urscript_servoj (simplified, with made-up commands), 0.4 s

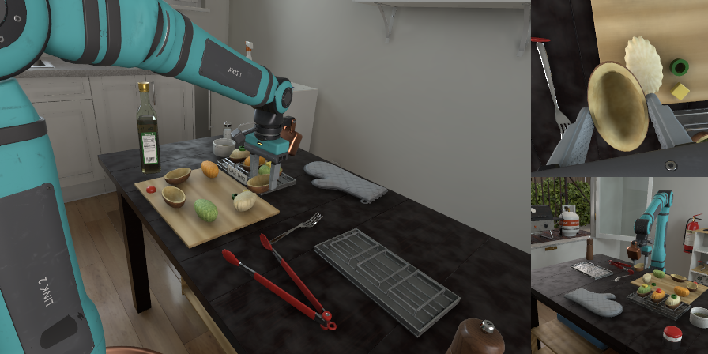R joints -28 -6 115 0 70 11, 520 248 108, 0 1 -100, -30 95 1, 57. Camera 140 -382 474, 47 77 -44, 87 -49 8
servoj([-0.4934, -0.0965, 2.0119, 0.0053, 1.2223, 0.1881])
rq_move(122)

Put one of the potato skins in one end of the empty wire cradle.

servoj([-0.2749, -0.1049, 2.0212, -0.0049, 1.2243, 0.0324])
rq_move(128)
